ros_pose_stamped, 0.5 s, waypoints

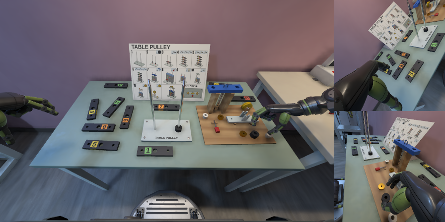R 396 -406 76, -33 34 -88, 71 70 0, 46, tips 15 16 124, 24 77 125, 6 77 125, -10 40 66, -22 39 59. L 311 396 213, 0 0 -100, -90 43 0, 96, tips 15 12 123, 24 -105 124, 6 -106 125, -10 -40 66, -21 -39 60. Base. Head 0 49. Camera 98 0 518, 66 0 -75, 0 -100 0
right_pose: {position: {x: 0.3964, y: -0.4062, z: 0.0755}, orientation: {x: -0.376, y: -0.895, z: -0.094, w: 0.221}}
right_gripper: {position: 0.0461}
right_thumb: {thumb_x: 0.0148, thumb_y: 0.0163, thumb_z: 0.1244}
right_index: {index_x: 0.0238, index_y: 0.0773, index_z: 0.1253}
right_middle: {middle_x: 0.0063, middle_y: 0.0774, middle_z: 0.1251}
right_ring: {ring_x: -0.0096, ring_y: 0.0400, ring_z: 0.0658}
right_little: {little_x: -0.0215, little_y: 0.0392, little_z: 0.0592}
left_pose: {position: {x: 0.3113, y: 0.3960, z: 0.2132}, orientation: {x: 0.532, y: -0.847, z: 0.001, w: 0.001}}
left_gripper: {position: 0.0960}
left_thumb: {thumb_x: 0.0151, thumb_y: 0.0123, thumb_z: 0.1230}
left_index: {index_x: 0.0239, index_y: -0.1054, index_z: 0.1244}
left_middle: {middle_x: 0.0061, middle_y: -0.1062, middle_z: 0.1253}
left_ring: {ring_x: -0.0098, ring_y: -0.0402, ring_z: 0.0665}
left_little: {little_x: -0.0212, little_y: -0.0387, little_z: 0.0601}
base: {forward: 0.0000, left: 0.0000, turn_left: 0.000}
head: {pan: 0.001, tilt: 0.848}

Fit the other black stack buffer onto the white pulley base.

right_pose: {position: {x: 0.3985, y: -0.4064, z: 0.0561}, orientation: {x: -0.376, y: -0.895, z: -0.095, w: 0.218}}
right_gripper: {position: 0.0465}
right_thumb: {thumb_x: 0.0149, thumb_y: 0.0161, thumb_z: 0.1244}
right_index: {index_x: 0.0239, index_y: 0.0773, index_z: 0.1253}
right_ring: {ring_x: -0.0096, ring_y: 0.0399, ring_z: 0.0658}
right_little: {little_x: -0.0213, little_y: 0.0393, little_z: 0.0593}
left_pose: {position: {x: 0.3109, y: 0.3961, z: 0.2133}, orientation: {x: 0.532, y: -0.847, z: 0.001, w: 0.001}}
left_thumb: {thumb_x: 0.0150, thumb_y: 0.0120, thumb_z: 0.1231}
left_index: {index_x: 0.0231, index_y: -0.1056, index_z: 0.1242}
left_middle: {middle_x: 0.0062, middle_y: -0.1062, middle_z: 0.1253}
left_ring: {ring_x: -0.0099, ring_y: -0.0397, ring_z: 0.0668}
left_little: {little_x: -0.0206, little_y: -0.0384, little_z: 0.0607}
base: {forward: 0.0000, left: -0.0001, turn_left: 0.000}
